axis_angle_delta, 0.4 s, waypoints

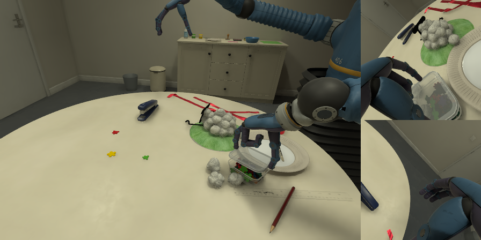R 874 127 339, 0 0 -100, 100 0 0, 116, tips 15 -27 139, 23 111 142, 6 111 142, -11 111 137. L 558 596 78, 5 -4 -100, -80 59 -6, 63, tips 15 12 141, 14 -96 142, 7 -36 68, -9 -35 60. Camera 693 1078 433, 13 -87 -48, -99 -16 2

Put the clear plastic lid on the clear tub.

right position: 0.0 0.0 0.0; rotation: 0.75 -0.36 -0.55 0.1
left position: 0.2 -0.1 -0.1; gripper: 4.9; thumb: 0.0 -0.7 0.1; index: 0.0 0.8 0.0; middle: 0.0 0.0 0.0; ring: 0.0 0.0 0.0
